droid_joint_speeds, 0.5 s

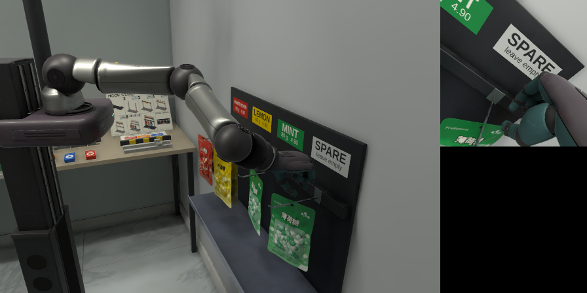R joints 5 94 -80 68 -31 -86 79, 677 -289 1152, 36 11 -93, 88 29 38, 8, tips 15 31 124, 15 63 125, 6 44 74, -10 40 66, -22 39 60. Torso joints 977. Camera 438 -947 1522, 7 93 -36, 100 -8 0

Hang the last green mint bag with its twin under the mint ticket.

[0.06, 0.03, -0.11, -0.21, -0.17, -0.02, 0.04, 0.92, 0.000, 0.000, 0.000, 0.000, 0.000, 0.000, 0.000, 0.000, 0.000, 0.000, 0.000, 0.000, 0.000, 0.000, 0.000, 0.000]
